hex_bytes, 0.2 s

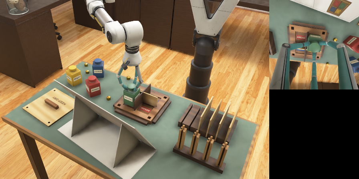R -10 766 974, -1 100 2, -61 -2 79, 36, tips 0 -23 198, 22 13 199, -21 12 199. Base. Camera 1691, 0 62 78, 100 0 0

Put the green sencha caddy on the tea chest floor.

7FD802851800800800E13800800800800800800800800800800800800
